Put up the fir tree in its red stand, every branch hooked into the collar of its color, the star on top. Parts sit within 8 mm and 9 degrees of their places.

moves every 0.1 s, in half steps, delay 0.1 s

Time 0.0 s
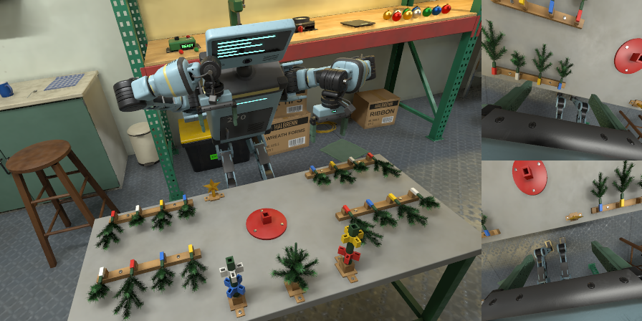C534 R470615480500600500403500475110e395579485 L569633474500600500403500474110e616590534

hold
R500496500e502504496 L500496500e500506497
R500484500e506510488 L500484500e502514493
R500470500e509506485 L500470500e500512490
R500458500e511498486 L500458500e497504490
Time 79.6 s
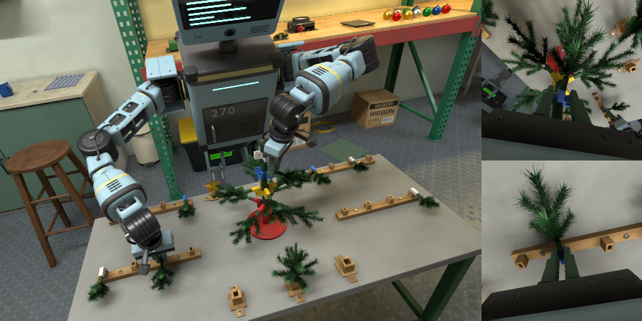C534 R419679387493597524403499476011e381600432 L514629424482598511449501414030e583557463

R500462500 L504466499
R510446502500506500500 L518460503e510476515
R522434508500512500500 L539456510500502500500
R547422516500518500500 L566466524500512500500
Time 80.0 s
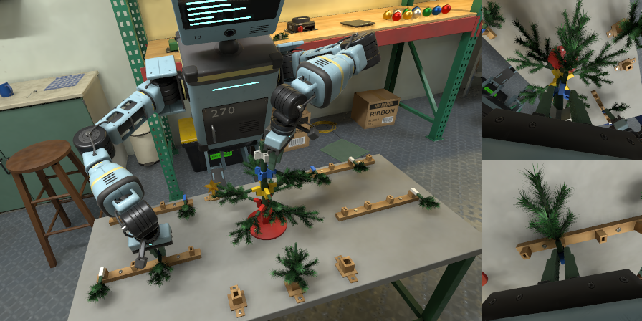C534 R420671388493597524402499478011e379596433 L516622424482598511449500414030e585553465

R570416526500524500500e507466489 L591484542501520502500
R586414530498528501500e519466485 L595512557501526502500
R593420535500528503500e527472483 L586538567501528502500
R596426535500528500500e536474478 L568558574501528502500
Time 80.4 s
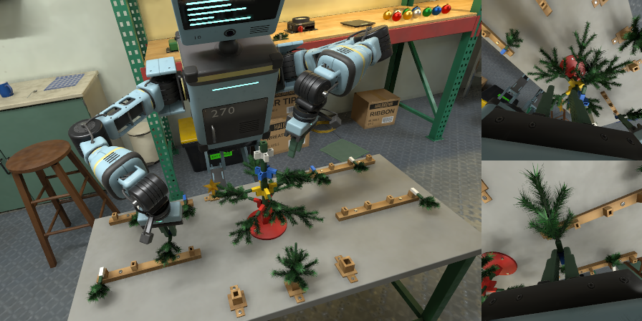C534 R434653392497597524400498495011e380589431 L533618432483598514437500422030e599554476

R596432535500528500500e539476478 L555572577501528502500
R599432536498528501500e551476477 L543576578503528500500
R603436537498528501500e558474476 L536580579503526500500
R604440539500528500500e562474478 L532582580500524500500
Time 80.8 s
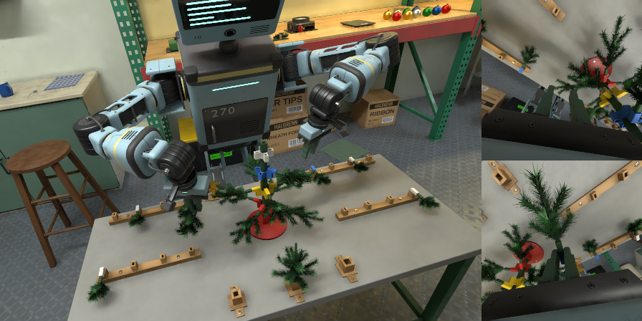C534 R456637400502597523401498517011e389584426 L546633449485597518422500437030e612562488

R604444539500528500500e569474480 L529582583500524500500
R605446541498528501500e574472483 L527578584501524502500
R605454543500528503500e580474487 L527580587503524500500
R596464538500526500500e575478491 L530576587503522500500
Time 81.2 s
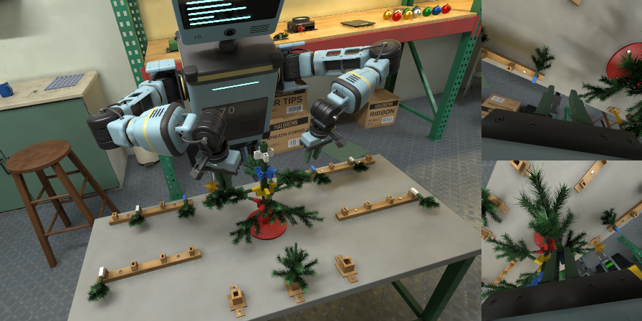C534 R480624408506598521407497537011e405578421 L553651467488597521412499453030e619571498

R583476533500522500500 L531572586503522500500e525556559
R559494524500516500500 L528566573502520499500e522564562
R534506513 L526556557500518500500
R514508504 L518542535500514500500
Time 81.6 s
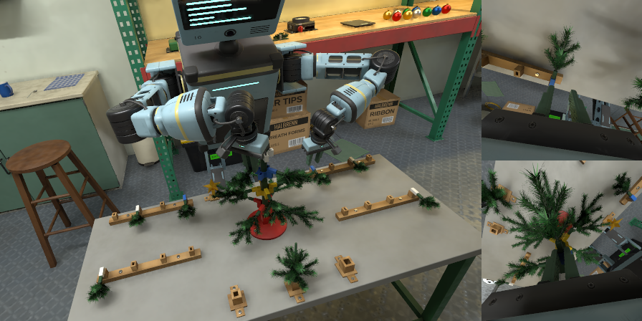C534 R498619415508598520415496552011e419574420 L559667486491597525405500469030e624583510

L508530516502508499500
L504518505
Le501510504
L500500500
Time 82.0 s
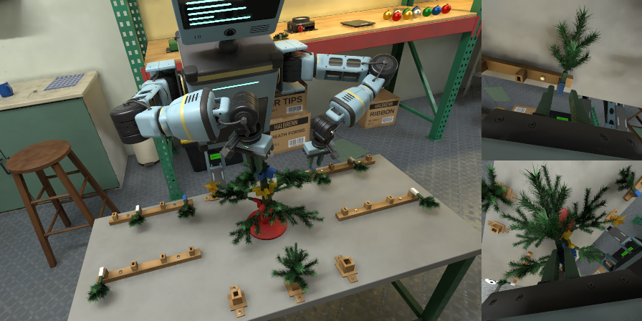C534 R500620416509598520415497553011e421575420 L562674491493596526403500476030e625586513

L498500501500500500500
L500500500
R501502502 L500502500
R502504506498500501500 L500504500
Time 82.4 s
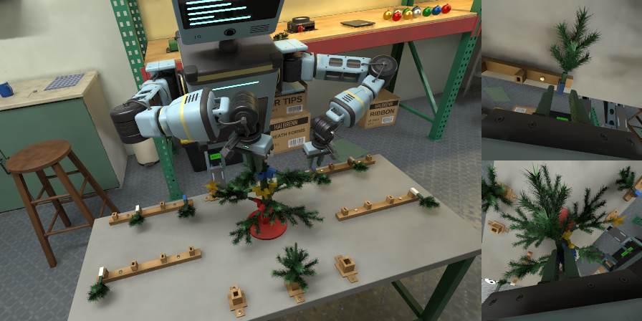C534 R500620416509598520415497552011e421574420 L562674491493596526403500476030e625588513

R505506509 L500506500
R506504508 L502508499
R505504509 L502508499
R505504509 L500508500
